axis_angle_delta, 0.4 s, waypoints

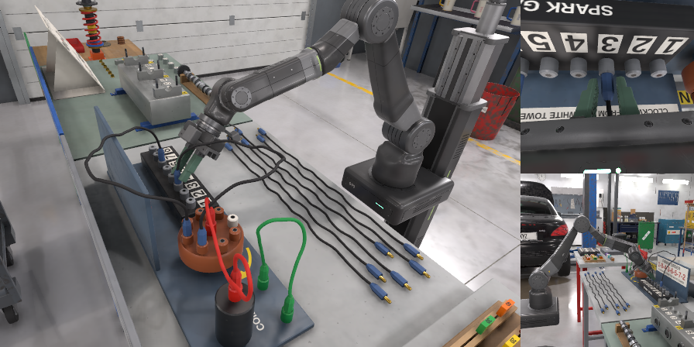R 782 -103 95, 65 11 -76, -18 98 -1, 23. Base. Camera 1021 575 590, -47 -68 -57, -84 53 6

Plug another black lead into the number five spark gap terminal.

position: -4.4 -0.8 3.4; rotation: -0.26 0.71 0.65 9.4; gripper: 2.3
base: 0.0 0.0 0.0
